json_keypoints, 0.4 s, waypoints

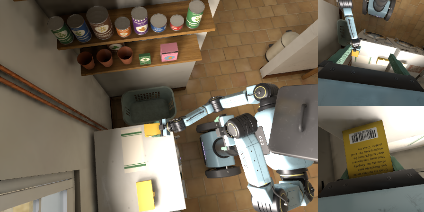R 639 -187 65, 82 -5 -57, 6 100 0, 78. L 353 -52 550, 0 0 -100, 0 100 0, 110. Camera 639 10 1355, -5 -27 -96, -99 15 1
{"right": {"points": [540.9, -181.3, 132.9, 636.6, -236.1, 64.6, 642.1, -137.9, 64.4]}, "left": {"points": [352.9, -51.7, 669.6, 353.0, 13.2, 549.6, 353.0, -116.8, 549.6]}}

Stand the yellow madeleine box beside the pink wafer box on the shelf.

{"right": {"points": [525.3, -204.3, 220.6, 622.3, -252.1, 152.2, 625.4, -163.1, 152.4]}}
